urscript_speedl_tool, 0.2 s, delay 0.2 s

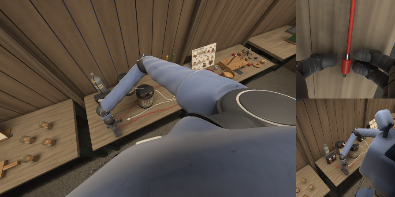R -301 969 247, -3 100 -2, 48 0 -87, 27, tips 0 -25 158, 15 24 159, -15 24 160. Base. Head -26 58. Camera 971, 0 85 53, 100 0 0

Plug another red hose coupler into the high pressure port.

speedl(in_tool([0.000, 0.000, 0.000, 0.00, 0.00, 0.00]), a=5)
rq_move(229)
set_thumb([0.000, 0.007, 0.004])
set_index([0.000, -0.012, 0.004])
set_middle([0.000, -0.013, 0.004])
set_base([0.000, 0.000, 0.00])
set_head([0.00, 0.00])
